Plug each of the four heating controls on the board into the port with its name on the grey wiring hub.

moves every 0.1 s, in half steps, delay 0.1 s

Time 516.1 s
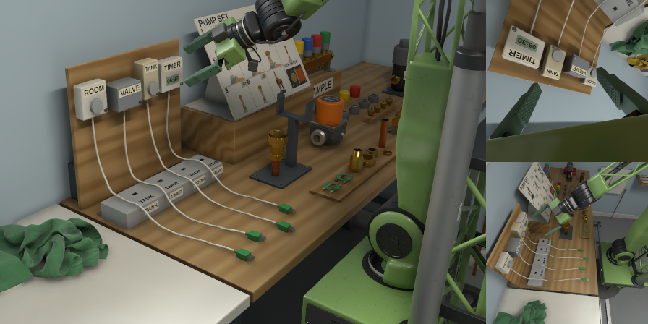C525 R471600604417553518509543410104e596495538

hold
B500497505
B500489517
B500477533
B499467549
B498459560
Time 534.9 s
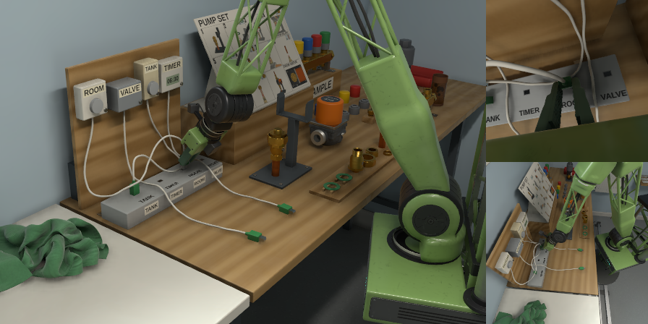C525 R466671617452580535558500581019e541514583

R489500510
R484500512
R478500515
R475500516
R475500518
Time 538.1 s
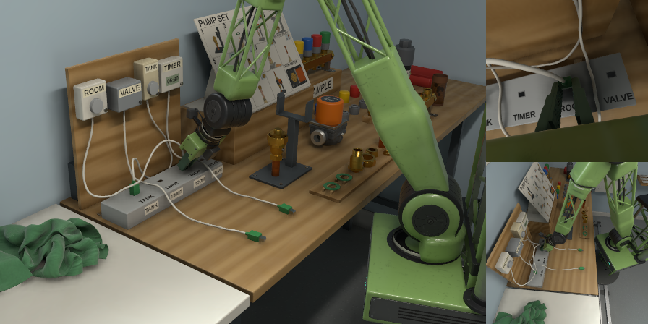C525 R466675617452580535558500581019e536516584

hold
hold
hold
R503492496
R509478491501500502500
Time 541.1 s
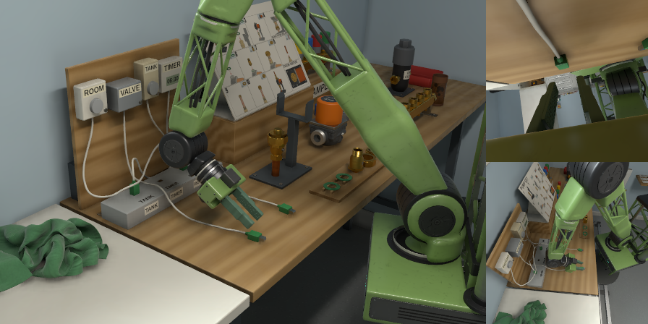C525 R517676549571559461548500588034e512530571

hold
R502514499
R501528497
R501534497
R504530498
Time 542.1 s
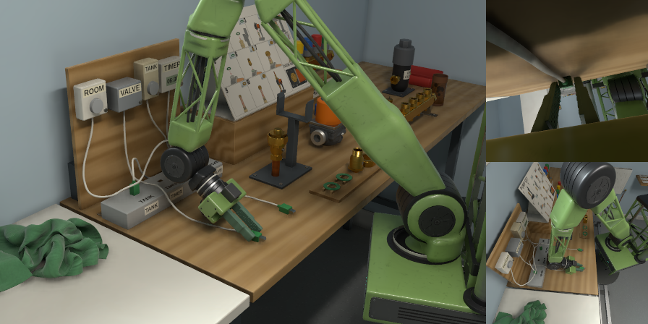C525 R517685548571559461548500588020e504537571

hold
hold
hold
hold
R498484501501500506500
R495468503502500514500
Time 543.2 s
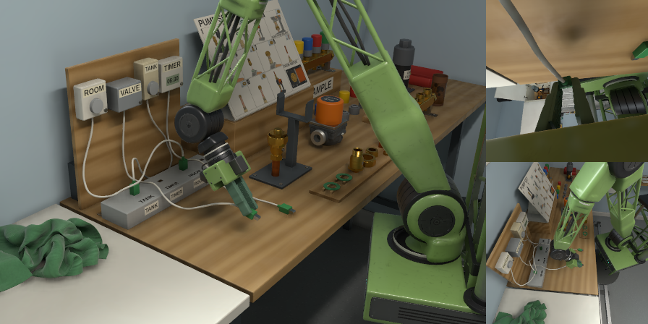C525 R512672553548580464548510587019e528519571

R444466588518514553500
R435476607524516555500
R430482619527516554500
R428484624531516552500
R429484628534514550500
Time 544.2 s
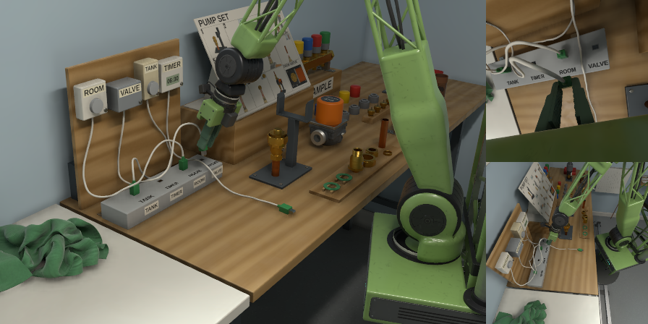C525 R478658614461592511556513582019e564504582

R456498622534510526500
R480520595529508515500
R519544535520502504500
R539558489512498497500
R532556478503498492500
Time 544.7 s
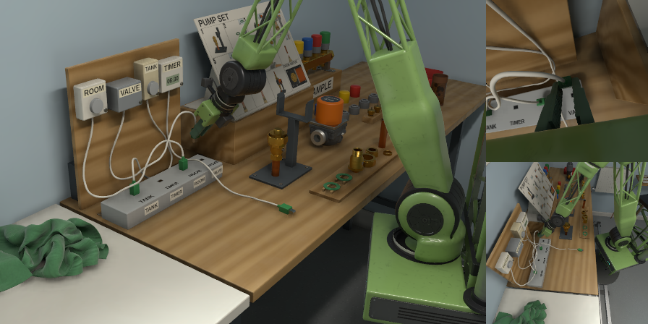C525 R474661635449579534559503581019e556508591

R513544490498500492500
R507520497
R502508499
hold
hold
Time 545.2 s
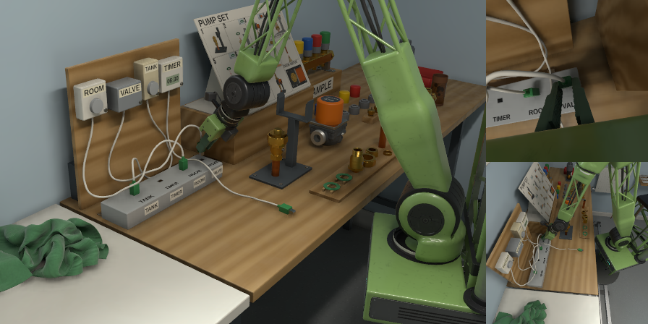C525 R477669633452581534558500581019e549511592

hold
R499506498
R498514496499498503500
R499516498
R502512499
R500512500
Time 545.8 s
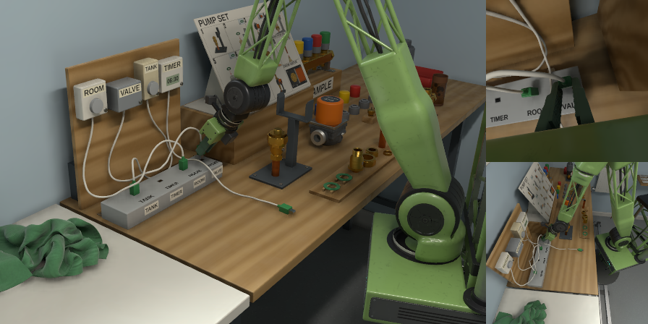C525 R477671632451580534558501582019e547513594

R500514500
R500516500
R498520501
R498522501
R498524501
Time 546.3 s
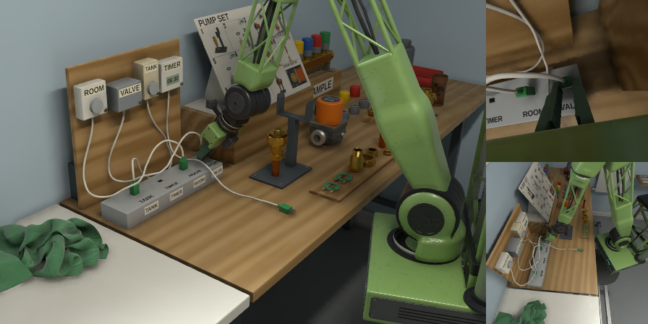C525 R477674632451580534558501582019e544514595

R498526501
hold
R500516500498500496500
hold
hold
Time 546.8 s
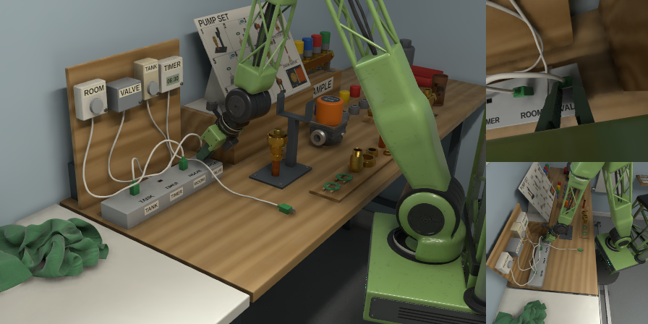C525 R477675632450579535558501582019e542515596

R500510500
R500504500
R500500500
R500498500
hold
hold
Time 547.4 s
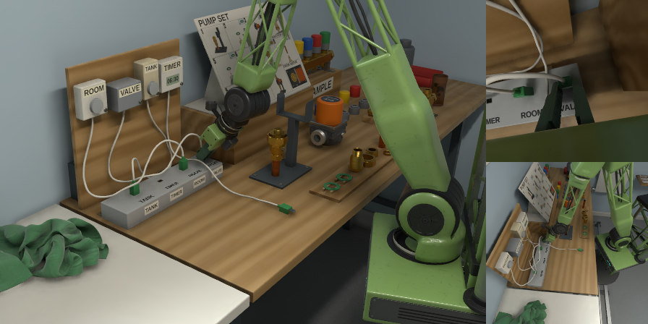C525 R477675632451580534558501582019e543515595

hold
R500496500500500500515
hold
hold
hold
R503492496501500502500
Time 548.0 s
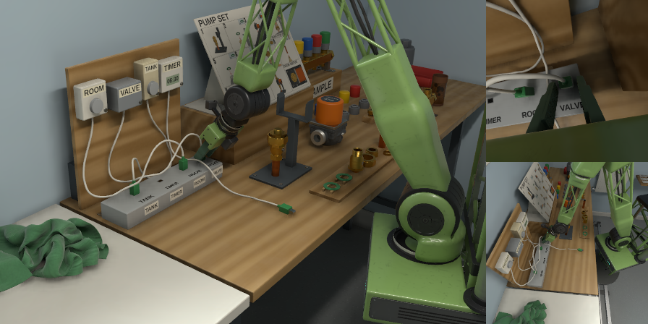C525 R477674632451580534558501582034e543515595

R512476492502500504500
R523452483502500504500
R533430476497500504500
R546422461488498499500
R563432446477498489500
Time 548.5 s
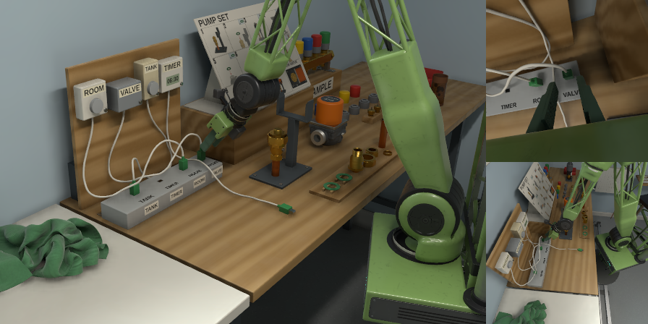C525 R482663628449579533557503582034e555508590

R575452434469500477500
R583486426464498466500
R583516422460498457500
R579530423457498451500
R578532426458496447500
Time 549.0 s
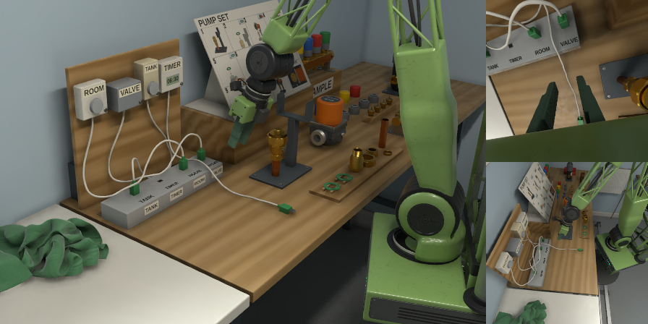C525 R503657609473596506559512580034e579500580

R575530430459496446500
R573526433461496445500
R573522435460496443500
R569524439462496443500
R561526447465496444500
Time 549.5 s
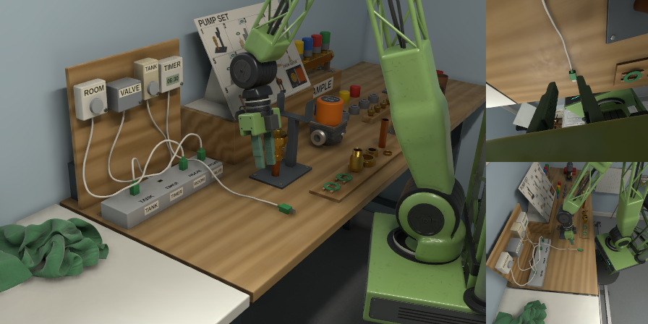C525 R523664591521593471562511578034e566504585

R554530455468496445500
R542534467472498449500
R531538477476498454500
R520538486482498466500
R507536492490500478500
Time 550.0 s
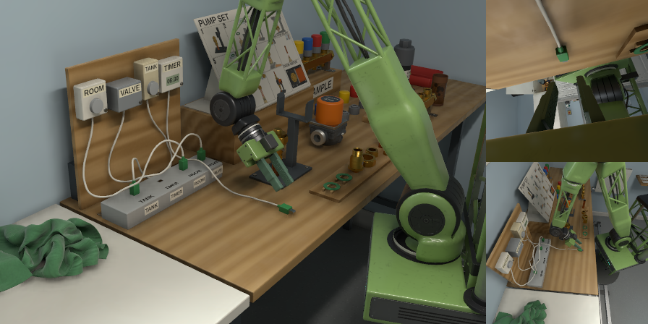C525 R535672582558565451563502577034e535519597

R506522495495500489500
hold
hold
R500500500
R498502501
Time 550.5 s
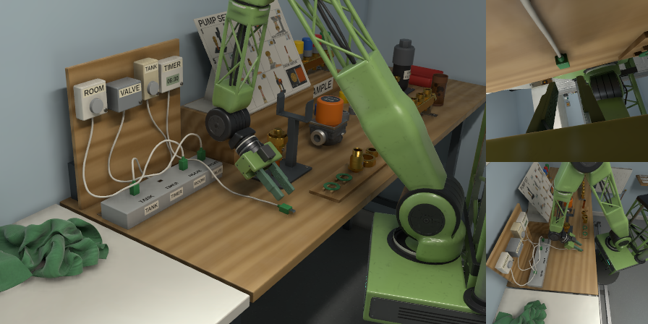C525 R536676581563559449563500578034e524527602

hold
hold
R502514499
R504526500
R502532499
R502530499500502500500
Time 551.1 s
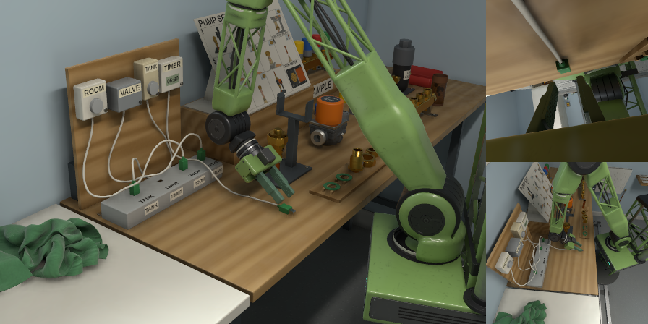C525 R536679581563559449563500578034e521529603

R502528499
R502520499500500500466
R502510499
hold
hold
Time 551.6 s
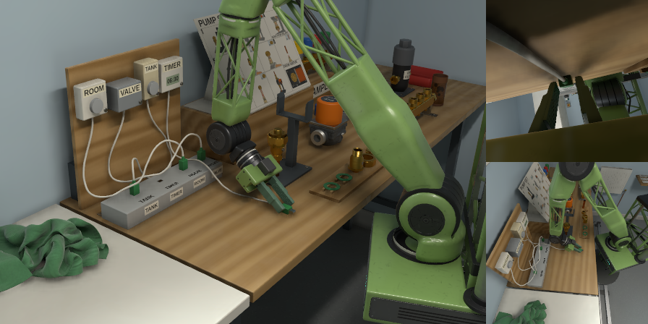C525 R536685581563559449564500577024e515534605

hold
hold
hold
hold
R496486502503500507500
R494470501507502514500
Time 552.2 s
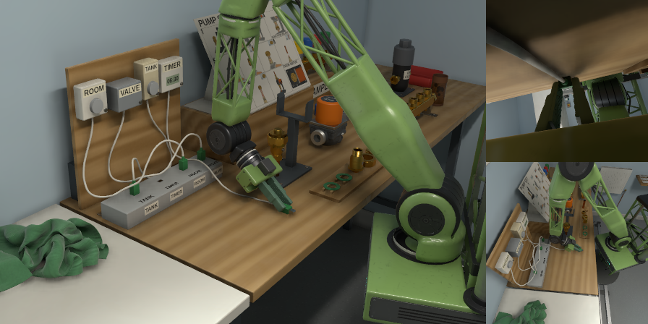C525 R536685581562559449564500577019e515534606

R489460501510506526500
R480458505512508536500
R470454507513510542500
R455454508513510547500
R441458510515510551500
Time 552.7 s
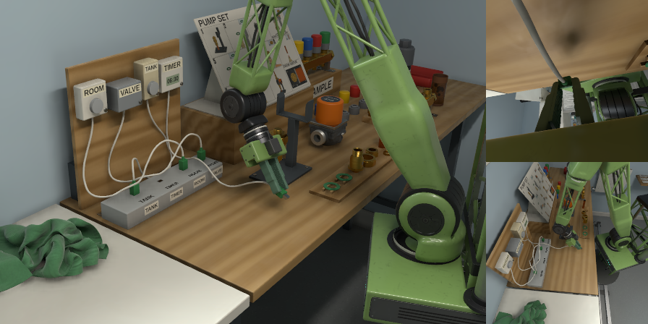C525 R531674582538579453567512574019e539517597

R426462512517512556500
R408470516521512559500
R392478519525508559500
R384482521532506555500
R384484525538506548500
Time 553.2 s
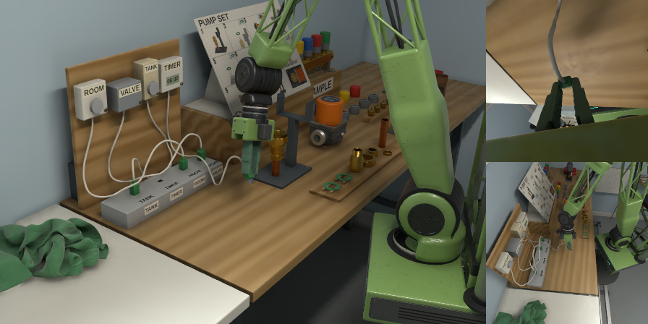C525 R507665586489594469561531573019e564505585

R382484526544504541500
R373482531549502534500
R368480533553504528500
R372478529549506525500
R379476525544508524500
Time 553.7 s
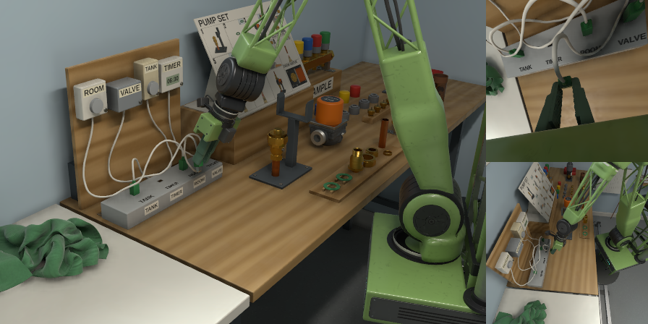C525 R474661594458590509555517582019e561504576

R395498520537506518500
R414532518528506509500
R442550512519504502500
R476548505509502496500
R496532500
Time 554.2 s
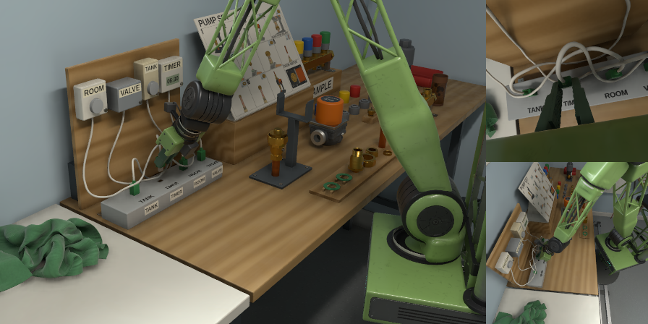C525 R453666599451580534558501581019e541513571

hold
hold
R500502500
hold
hold
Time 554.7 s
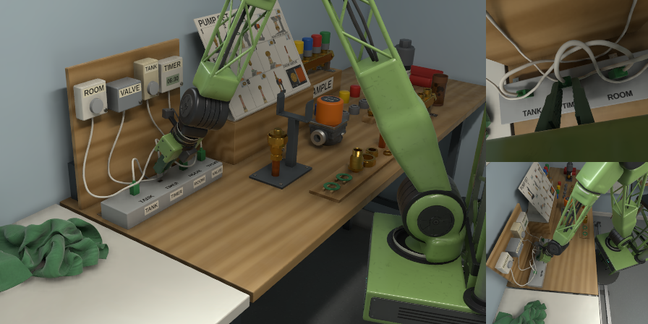C525 R453669599452581534558500581019e536515572

hold
R501504497
R503510496
R501512497
R500512500
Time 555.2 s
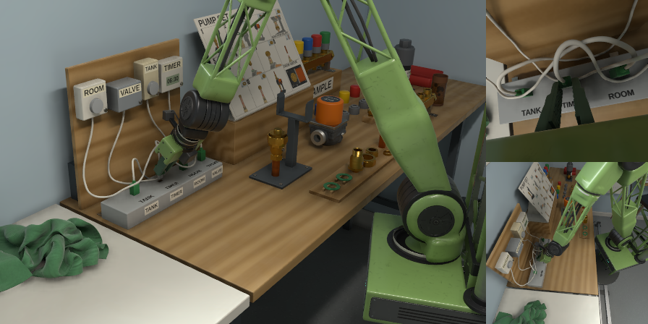C525 R453670599452581534558500581019e535515571

R499508503
R495502504
R489502510
R483504515500500500500
R478506519
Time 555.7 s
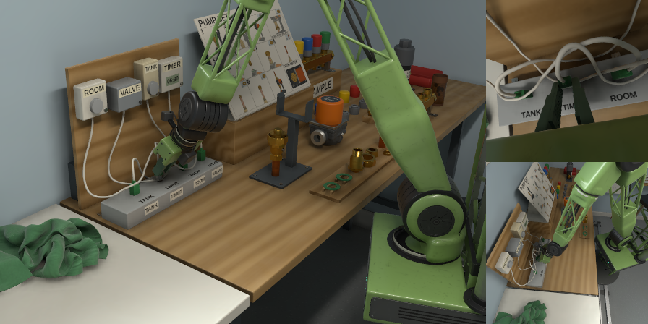C525 R452670599452581534558500581019e534516572

R475506518500500500500
R475504518
R479498516
R494496505
R511496490
